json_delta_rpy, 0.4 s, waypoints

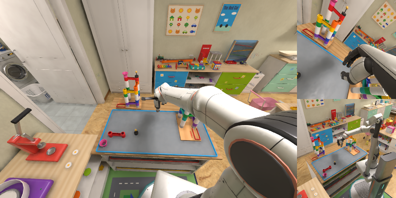R 547 290 1049, 0 -2 -100, 96 29 -1, 27, tips 22 44 175, 33 91 178, 9 94 177, -14 57 90, -30 56 81. Base. Camera 20 184 1633, 70 24 -68, 32 -95 0

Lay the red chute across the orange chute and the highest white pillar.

{"arm": {"position": {"x": -72.6, "y": 110.5, "z": -66.2}, "rotation": {"roll": 0.6, "pitch": 0.1, "yaw": 0.0}, "grip": 0.27, "thumb": {"thumb_x": -0.5, "thumb_y": -6.4, "thumb_z": 0.8}, "index": {"index_x": 0.1, "index_y": 4.0, "index_z": 0.2}, "middle": {"middle_x": 0.0, "middle_y": 1.9, "middle_z": 1.6}, "ring": {"ring_x": -0.4, "ring_y": 0.0, "ring_z": 3.5}, "little": {"little_x": -0.3, "little_y": 0.0, "little_z": 3.4}}, "base": {"forward": -0.1, "left": 0.0, "turn_left": 0.0}}
